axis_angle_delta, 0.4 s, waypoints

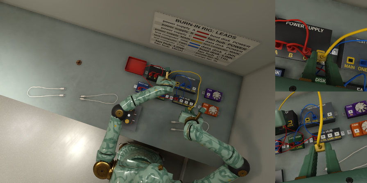R 552 -108 276, 57 0 -82, 0 -100 0, 17. L 733 52 125, 49 0 -87, -1 -100 0, 17. Base. Camera 382 144 1272, 18 5 -98, 31 -95 1

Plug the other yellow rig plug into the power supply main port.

right position: 0.0 0.0 0.0; gripper: 0.0
left position: 0.9 -0.1 -1.9; gripper: 0.0
base: 0.0 0.0 0.0
